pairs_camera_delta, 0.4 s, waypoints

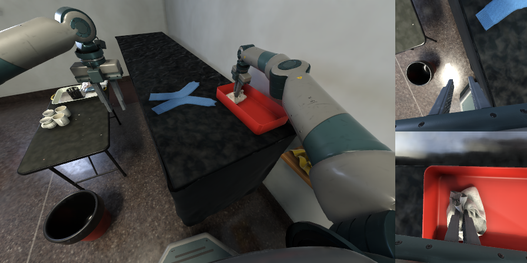R 244 -239 909, 2 56 83, 36 77 -53, 8. L -315 -95 554, -1 70 72, 97 -18 18, 39. Base. Head -14 46. Camera 523, 0 -69 -72

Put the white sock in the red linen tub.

R: position x=+1 y=+3 z=+2 rotation rx=-0.3 ry=+0.2 rz=-0.1 grip=+10 | L: position x=+0 y=+0 z=+0 | base forward=+0 left=+0 turn_left=+0.0
